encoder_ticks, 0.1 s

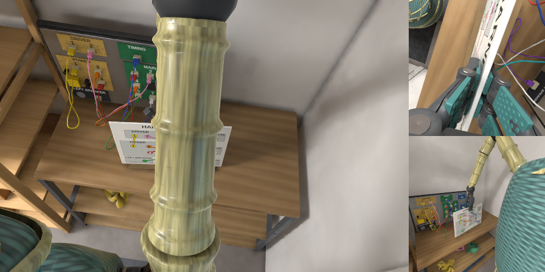R joints 145 8 -4 124 -12 -21 -75, 602 -289 1049, 0 0 -100, 98 -21 0, 5. Torso joints 761. Camera 33 -214 1954, 49 -17 -85, -21 -98 8
3700,2139,2007,3458,1912,1808,1200,5,761

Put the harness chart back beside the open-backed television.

3693,2137,2007,3431,1915,1792,1206,0,761
